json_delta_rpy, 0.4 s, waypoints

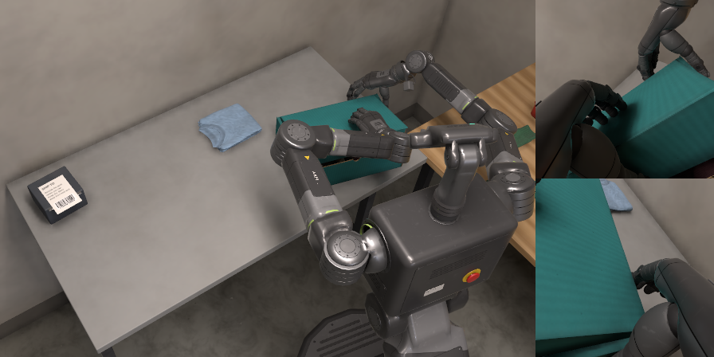R 619 -203 81, -5 17 -98, 60 79 10, 96, tips 15 -12 123, 21 98 126, 4 106 125, -13 107 121, -28 103 103. L 473 -113 139, 40 -2 -92, -92 3 -40, 83, tips 15 3 124, 21 -95 125, 4 -95 125, -13 -91 121, -28 -92 108. Base. Camera -538 682 1560, 54 -26 -80, -39 -92 3

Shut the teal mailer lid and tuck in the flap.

{"right": {"position": {"x": -0.7, "y": 0.2, "z": -0.7}, "rotation": {"roll": -0.1, "pitch": 0.0, "yaw": 0.2}, "thumb": {"thumb_x": 0.8, "thumb_y": 0.0, "thumb_z": 0.4}, "index": {"index_x": 1.0, "index_y": -3.1, "index_z": 1.0}, "middle": {"middle_x": 0.0, "middle_y": 0.3, "middle_z": -0.1}, "ring": {"ring_x": 0.1, "ring_y": -0.3, "ring_z": 0.1}, "little": {"little_x": -0.3, "little_y": 0.5, "little_z": 0.0}}, "left": {"position": {"x": 0.5, "y": 0.0, "z": -0.6}, "rotation": {"roll": -0.1, "pitch": 0.1, "yaw": 0.0}, "grip": 0.72, "thumb": {"thumb_x": 0.0, "thumb_y": -2.8, "thumb_z": 0.1}, "index": {"index_x": -0.2, "index_y": 1.0, "index_z": 0.1}, "middle": {"middle_x": 0.0, "middle_y": 0.9, "middle_z": 0.2}, "ring": {"ring_x": -0.1, "ring_y": 0.8, "ring_z": 0.1}, "little": {"little_x": -0.1, "little_y": 0.0, "little_z": 0.0}}, "base": {"forward": 0.0, "left": 0.1, "turn_left": 0.0}}
